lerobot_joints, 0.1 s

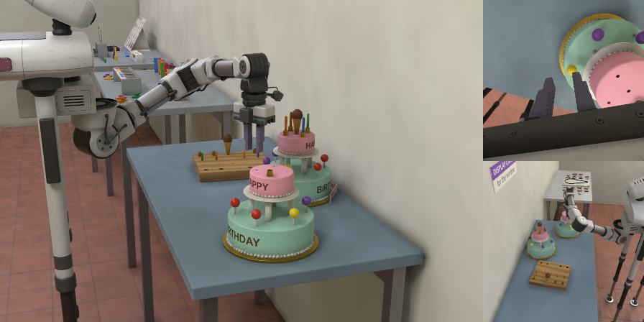R joints -26 113 75 99 65 100 67, 651 -226 235, 1 0 -100, 56 -83 0, 27. Torso joints 552. Base. Camera 147 -1759 709, 28 91 -30, 96 -29 0
{"j1.pos": -26.0, "j2.pos": 113.2, "j3.pos": 75.1, "j4.pos": 99.4, "j5.pos": 64.6, "j6.pos": 99.6, "j7.pos": 67.5, "grip.pos": 25, "t1.pos": 552.2, "forward.pos": 0.0, "left.pos": 0.0, "turn_left.pos": 0.0}

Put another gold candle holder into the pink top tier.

{"j1.pos": -34.8, "j2.pos": 110.8, "j3.pos": 73.2, "j4.pos": 104.7, "j5.pos": 65.4, "j6.pos": 99.9, "j7.pos": 70.9, "grip.pos": 25, "t1.pos": 552.2, "forward.pos": -0.1, "left.pos": 0.0, "turn_left.pos": 0.0}
